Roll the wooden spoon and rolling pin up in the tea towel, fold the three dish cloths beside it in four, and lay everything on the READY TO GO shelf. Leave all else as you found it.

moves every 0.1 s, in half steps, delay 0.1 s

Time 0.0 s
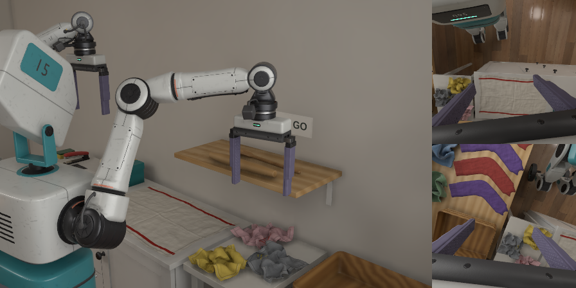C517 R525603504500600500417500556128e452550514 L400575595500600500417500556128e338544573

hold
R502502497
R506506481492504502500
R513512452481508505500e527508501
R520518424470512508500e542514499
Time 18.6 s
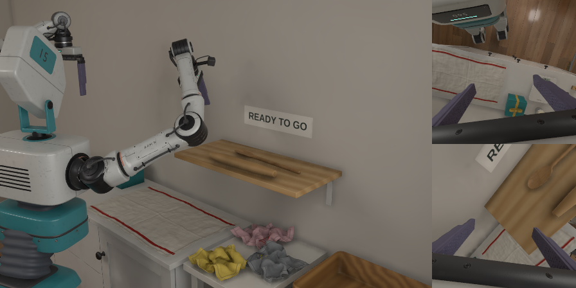C517 R487592649524590536483540410128e480584573 L359575674500600500409500541128e301544642

B504500483
B504500484
B503500485
B503500486
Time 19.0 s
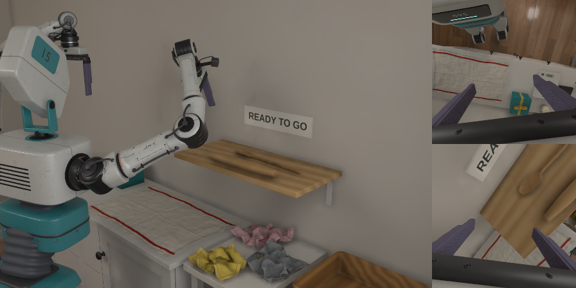C517 R491592644526590534478540411128e480584568 L364575675500600500411500545128e305544646

B503500487
B503500488
B502500490
B502500491
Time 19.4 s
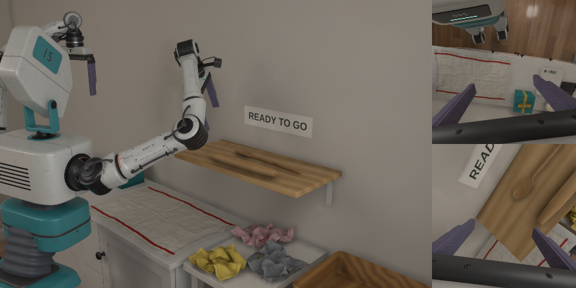C517 R494592639527590533475540412128e480584564 L368575675500600500413500549128e308544648

B502500493
B501500494
B501500496
B501500497
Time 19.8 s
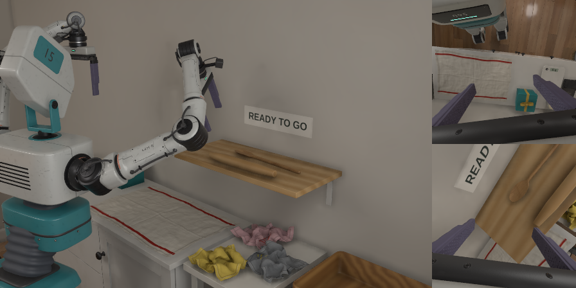C517 R496592637528590533473540413128e480584562 L371575676500600500414500551128e310544650

hold
hold
hold
B500500499
B500500497
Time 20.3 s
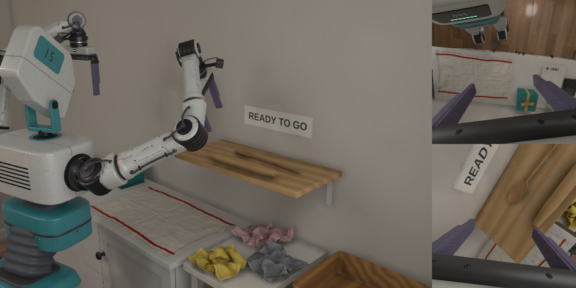C517 R496592636528590533472540413128e480584561 L371575676500600500414500551128e311544650

B501500497
B501500497
B501500496
B501500495
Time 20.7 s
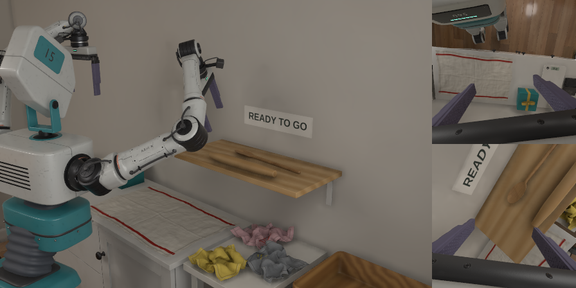C517 R497592635529590532472540413128e480584561 L372575676500600500415500552128e311544651

B501500495
B501500495
B501500494
B502500494
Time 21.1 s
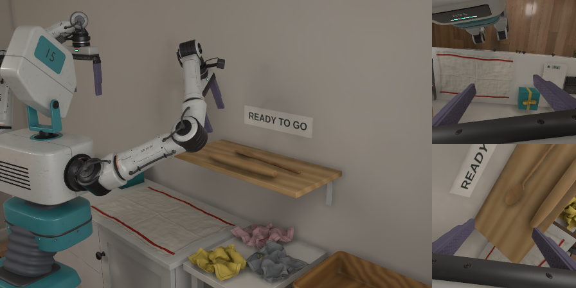C517 R498592633529590532470540413128e479584559 L374575676500600500415500553128e313544652

B502500493
B502500493
B501500493
B501500492
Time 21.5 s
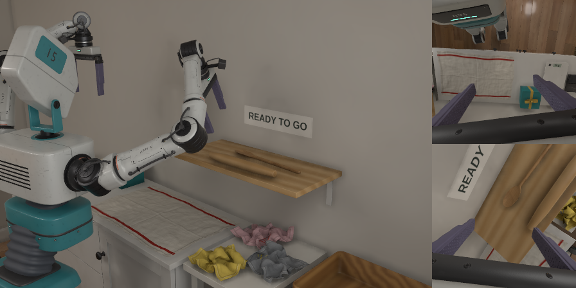C517 R499592631530590531468540414128e479584557 L376575676500600500417500555128e314544653

B502500492
B502500492
B500500501
B498498514
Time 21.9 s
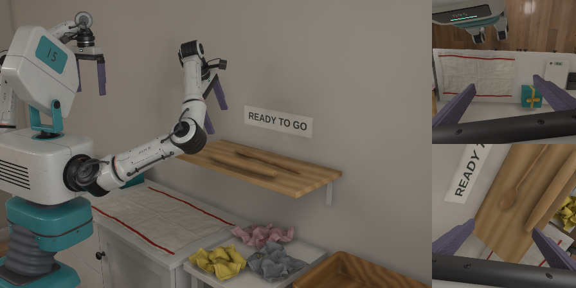C517 R500592628530590531467540415128e479584555 L378575676500600500418500557128e316544655

B496497522
hold
hold
hold
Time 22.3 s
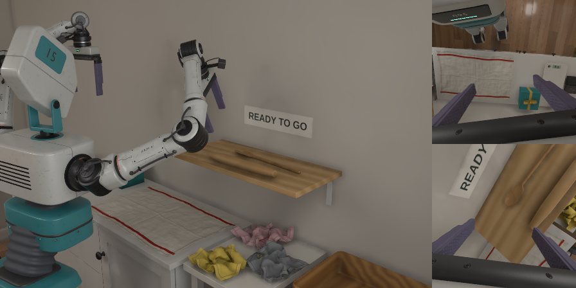C517 R498592633529590532470540413128e480584559 L374575676500600500416500553128e313544652

hold
hold
hold
hold
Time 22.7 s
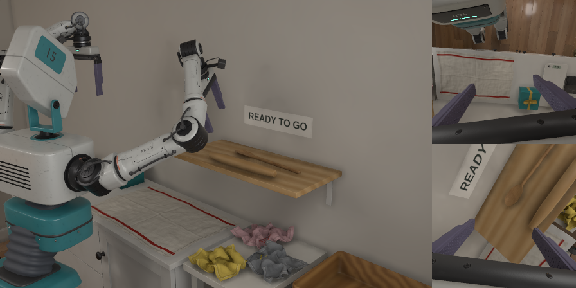C517 R498592633529590532470540413128e480584559 L375575676500600500416500554128e313544652

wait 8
B500500501
B499500505
B498500508
B498500509
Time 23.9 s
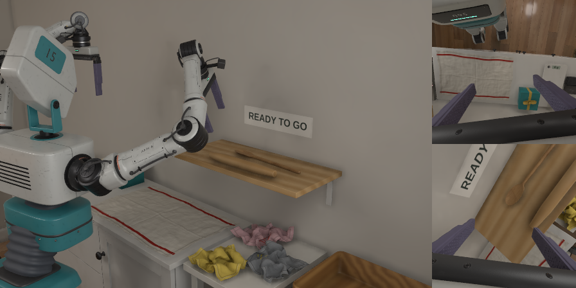C517 R498592634529590532471540413128e480584559 L374575676500600500415500553128e313544652

R500500500500500500460 B500500500
R501500498500500500460 L501502503500496500500
R504502493498502499460 L501504505500492500500
R505502491498504499460 L500506509498486499500e493506517
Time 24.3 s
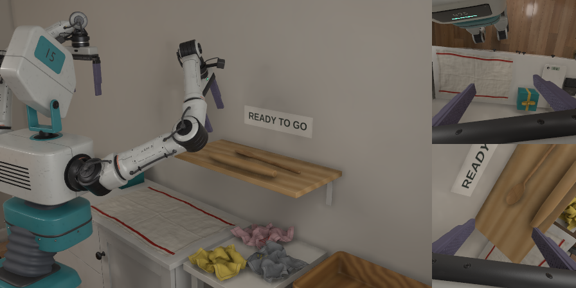C517 R498592634529590532471540413116e480584560 L373576676500600500414500551128e312544651

R502504492497504501460e496494495 L494508515498478499500e488508525
R504506493496504500472e495490493 L494512519498472499500e485510526
R507506488494506499500e493490492 L495514520498470496500e485510526
R506506485494508499500e493490492 L496514523498468496500e483510525
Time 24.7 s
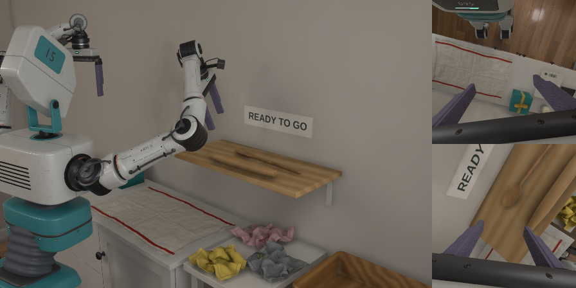C517 R499593632530591528468538413078e479583559 L372578679501600499406501535128e310545655

R506506485494508499500e495490493 L496516523499466497500e486510524
R508506486494506499500e495492493 L494516522498466499500e486512524
R508506486494506499500e495492493 L494516522497466498500e486512524
R506506485494506499500e495492493 L496516523498466496500e484512523
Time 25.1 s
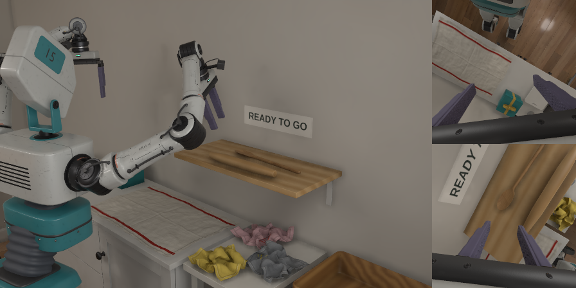C517 R500594629532592523464534413060e478581557 L371581684503600498401504510128e307548661

R506506485494506499500e493492492 L495516520499466497500e484514523
R506506485496508500500e495492493 L495516520498466499500e487514523
R508506486496508500500e495492493 L494514522498466496500e486510517
R508508486494506499500e495492493 L494516522498466496500
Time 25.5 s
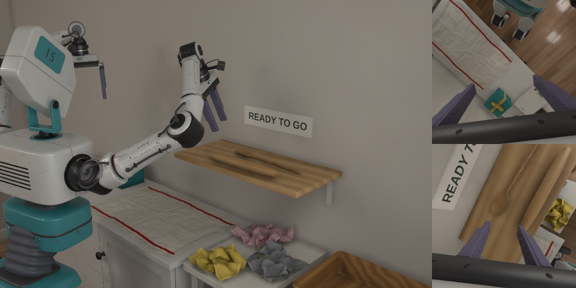C517 R501595625534592517459531414060e477580555 L370585689506600498401505484128e304551666

R506506485494506499500e494492494 L494516522499466497500
R506506485494506499500e494492494 L495516520498466499500e488512516
R506506485494506499500e494492494 L495518520497466498500
R507506488494506499500e496492495 L494518522498468496500e485512514
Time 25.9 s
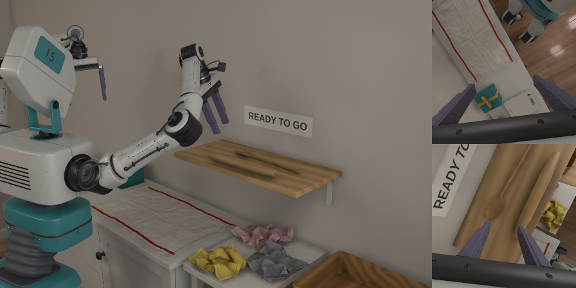C517 R503597622535593511456527415060e476578554 L369588693508600498409507459128e301552668

R506506485494508499500e496494495 L495516520499468497500e484512516
R506508485494508499500e496494495 L496516519499466497500e487512515
R508508486494506499500e494494494 L495518520498466499500e487508506
R508506486494506499500e494494494 L494518519497466498500e487508506
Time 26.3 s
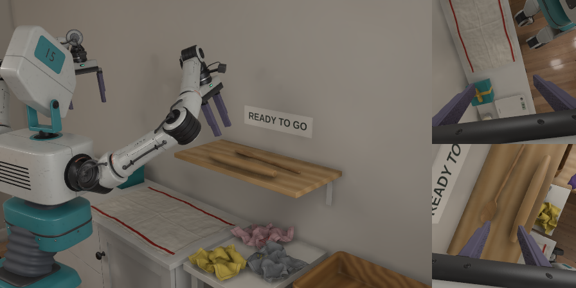C517 R504598619537593505451524416060e475576553 L368592698511599499423508437128e298555672

R506506485496506500500e496494495 L494516519497466498500e486512513
R505506487496506500500e497496494 L494518519497466498500e489512515
R505508487497506498500e497498494 L496518519494468499500
R505508487497504498500e497498494 L496518519491468500500
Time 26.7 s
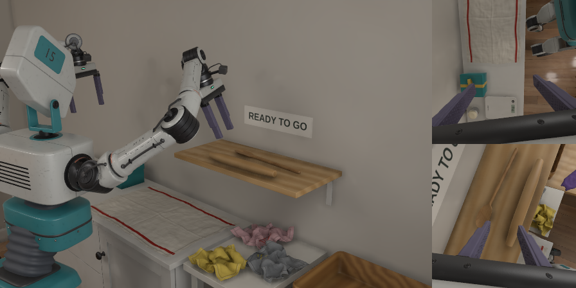C517 R506600616537593500448521417060e474575552 L367596702512599499442507419128e295557674

R506508485496504500500e499498495 L495518518491468500500
R508508486496504500500e499498495 L493518517493466500500e493514517
R507506488496504500500e499500495 L493520517493466500500e491518520
R505506487496504500500e499500495 L495520518491468500500e493514512
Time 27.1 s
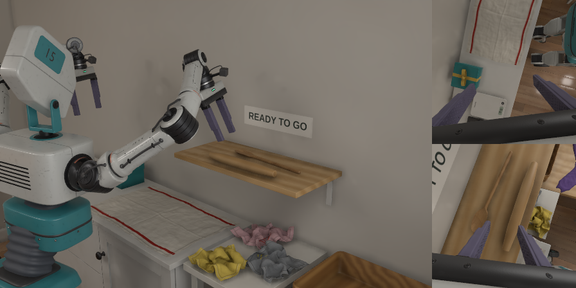C517 R507602613538592496445519418060e473575550 L366600706513599496464501407128e295559676

R505508487497506498500e499500495 L496518516492468498500
R506508485497506498500e499500495 L496520516491468500500
R508508486496504500500e499500495 L495520518491468500500e493516517
R507508488496504500500e499500495 L495520518491466500500e492520518
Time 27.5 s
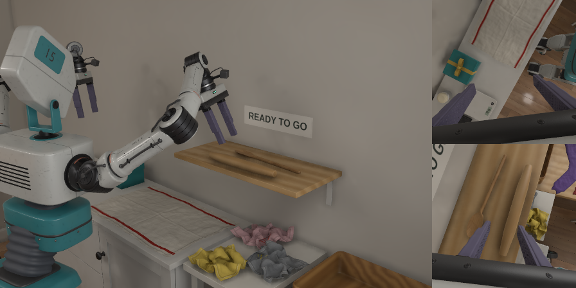C517 R508603610538592492442517420060e473575549 L365604710515599493488494401128e293561679

R506508490e499500495 L495520518493466500500
R505508487497504498500e499500495 L496520516493468500500
R506508485496506500500e499500495 L497518514492468498500
R505508487496506500500e498500496 L496520516491468500500e488520514
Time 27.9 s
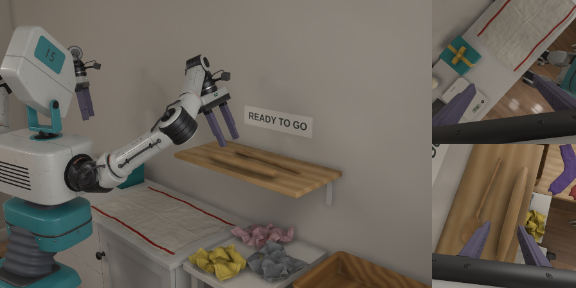C517 R510605607539591488440515421060e473575548 L364609713517598491514488402128e292564681

R505508487e499500495 L496520516491468500500e488522516
R507508488497504498500e499500495 L496522516491466500500
R506508485496504500500e499500497 L496520516493466500500
R505508487496504500500e499500497 L496520516493468500500
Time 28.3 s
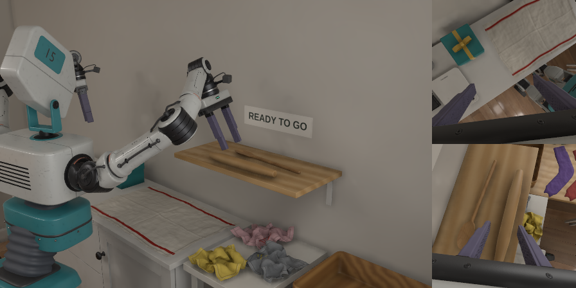C517 R511607604539591484437513423060e472575547 L363613717520597489538482409128e289568684

R505508487496504500500e500500496 L496522516491468500500e486520513
R507508488497504498500e500500496 L495520513491470500500e485524514
R506506490498504499500e498500496 L495518513494472499500
R503506490497504501500 L497514510496478500500
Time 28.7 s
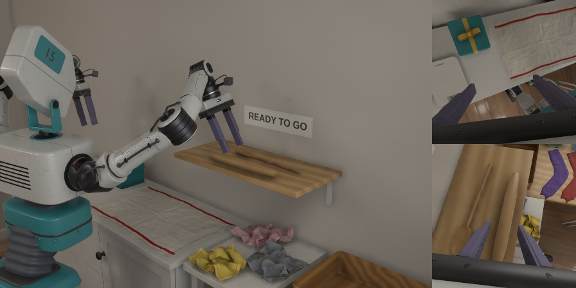C517 R513609601539590481435512425060e472575546 L362618720523596488558476422128e287571686

R501504494 L499510506497486501500
R502504497 L500506504497492501500
R501502498
hold
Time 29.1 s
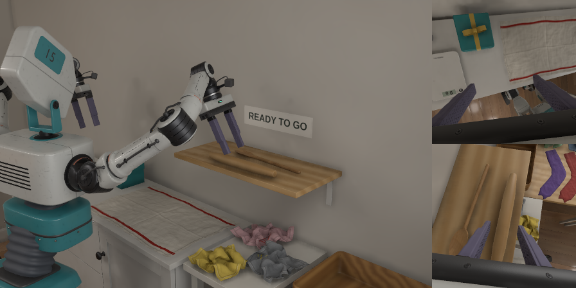C517 R513609600538590479434511425060e472575546 L361620722524596488566474429128e286572686

hold
R503508499
R508518498
R513528494e516526493 L500500500
R517536491e519534490
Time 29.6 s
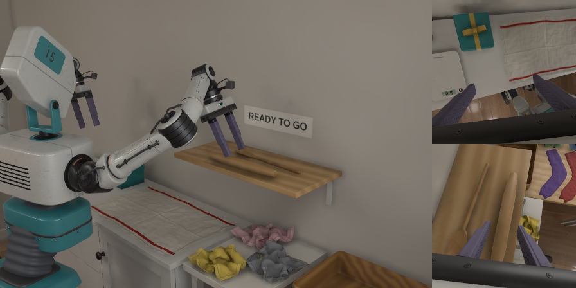C517 R514612600538590479434511425060e473576545 L361620721524596488566474429128e286572686

R518540489e518536489
R517538491e517536491
R513528494499500497500e513528494
R509520496e509520496
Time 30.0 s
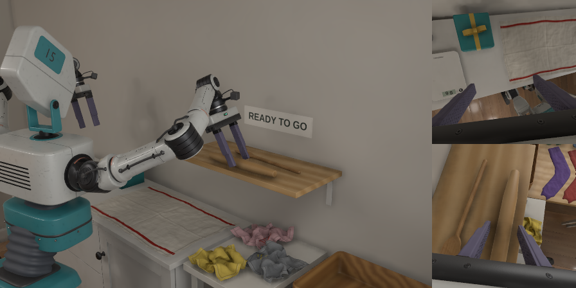C517 R518620598538590479434511425060e477584543 L361620721524596488566474429128e286572686

R504512498
hold
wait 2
R501502498500502500460
R501502498500500500460
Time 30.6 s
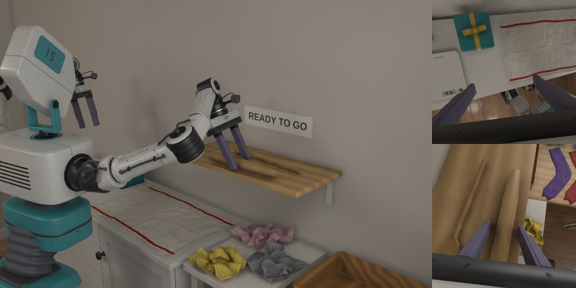C517 R518622597539590479434511425060e478587542 L361620721524596488566474429128e286572686

R500502500502500501460
hold
R503502499500500500460
R500500500500500500490
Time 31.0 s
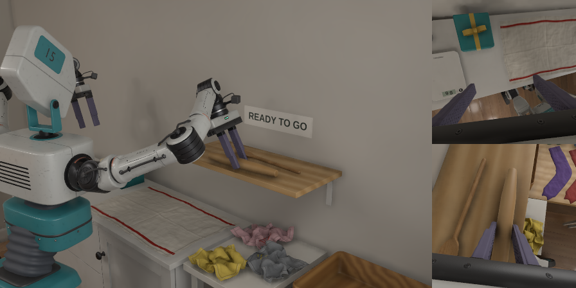C517 R518622597539590479434511426033e478587542 L361620721524596488566474429128e286572686

R500500500500500500490
R500500500500500500490
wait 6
R501500498
hold
hold
hold
R496484502
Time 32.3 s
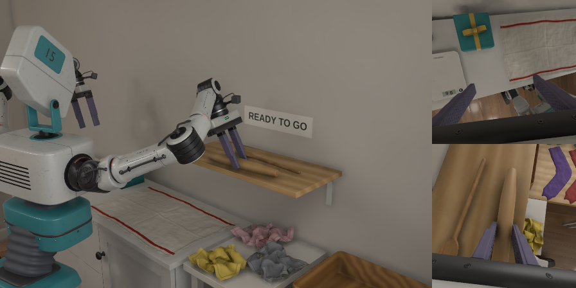C517 R519622597539590479434511426033e478587542 L361620721524596488566474429128e286572686

R492468507e487468511
R482456515e480454514
R474452522498496499500e480454519
R463462532498488499500e485464519
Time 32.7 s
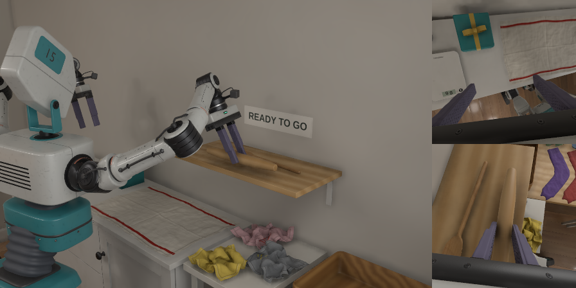C517 R517616599538590479434511426033e476582544 L361620721524596488566474429128e286572686

R450476543500480500500
R439484555502476501500
R430486562500476500500
R425488568500478500500
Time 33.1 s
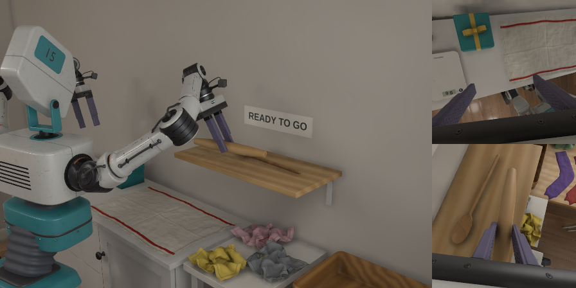C517 R506610608541590484444511418033e473575548 L361620721524596488566475429128e286572686

R421492570500478500500
R420494572502476501500
R420494572501476503500
R422496568499476502500
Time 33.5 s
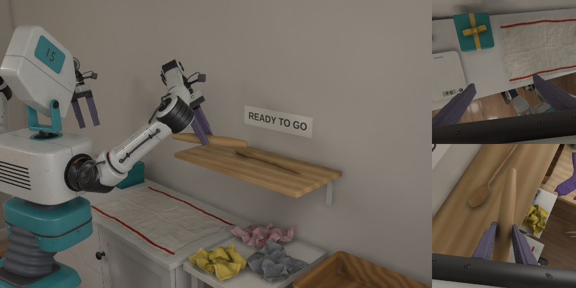C517 R489608623544589491459511409033e470568557 L361620721524596488566475429128e286572686

R425500568500474500500
R427506567500470500500
R427510567499466502500e478482543
R426516566499466502500e477484544
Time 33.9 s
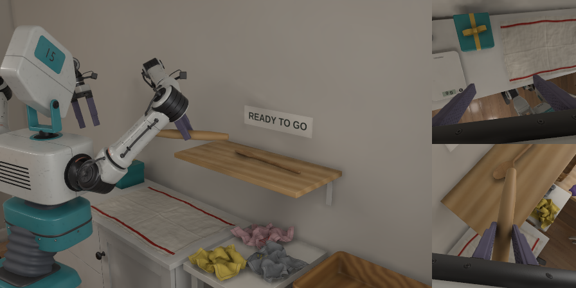C517 R473608638545590499479510403033e465563568 L361620721524596488566475429128e286572686

R426522566497464501500e478490547
R426528566497464501500
R428532565499466502500
R430538562499466502500
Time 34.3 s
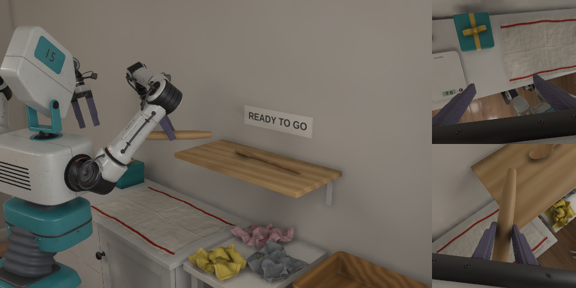C517 R457613653543590509505508400033e460561579 L361620721524596488566475429128e286572686

R433540561497464501500
R439542558498464499500
R444544553500466500500
R449550549499470502500
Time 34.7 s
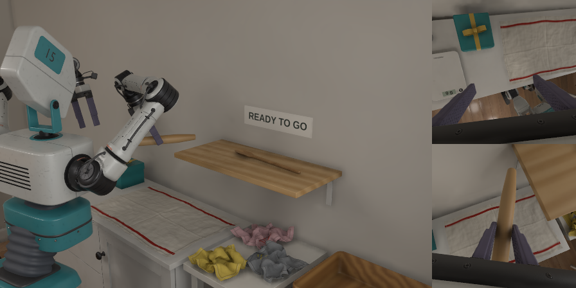C517 R442622666539590518531506405033e457562591 L361620722524596488566475429128e286572686

R453556547497474501500e483514546
R454564548498478499500
R455574543499478497500
R458582541500478500500
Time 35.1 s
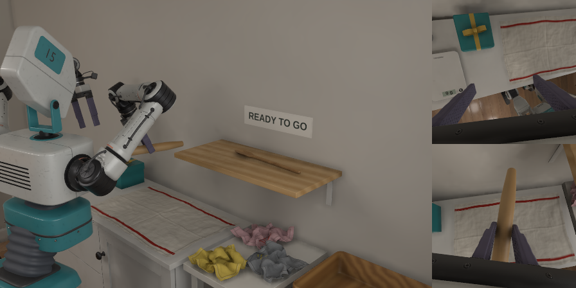C517 R431635677535591524550504413033e453566601 L361620721524596488566475429128e286572686

R462586538500478500500
R468588532500478500500
R471588527498478499500
R475588523500482500500
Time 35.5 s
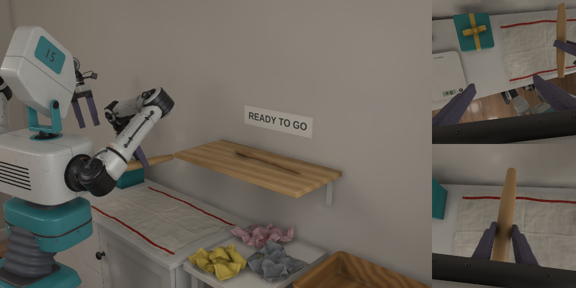C517 R423654685531590529564503423033e451573612 L361620722524596488566475429128e286572686

R482588520500488500500e489536535
R485588514500492500500
R486586513500494500500
R490582510500494500500
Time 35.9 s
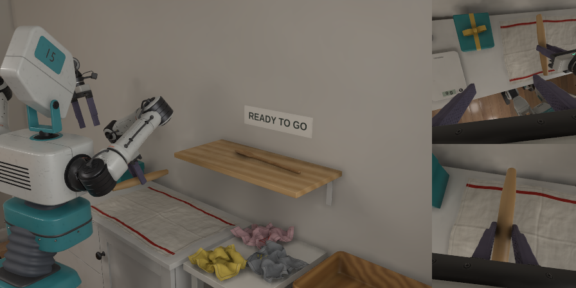C517 R419673690528591531571502430033e449582621 L361620721524596488566475429128e286572686

R492572507502494501500
R495554501502496501500
R497536501
R500518500
